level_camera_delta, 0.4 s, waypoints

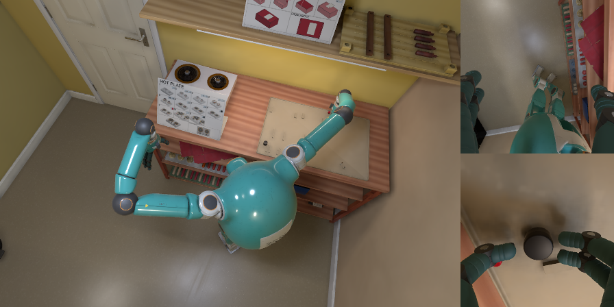R 709 1425 1012, 2 100 -1, -43 0 -90, 44, tips 0 -32 130, 12 30 131, -12 30 131. L -304 1122 576, 0 100 0, 52 0 85, 126, tips 0 75 145, 12 -74 147, -12 -74 147. Base. Camera 2313, 3 89 46, 100 -3 0

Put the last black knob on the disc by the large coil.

R500505499500500500486t500507500i500492500m500492500 L500500500 B500500500
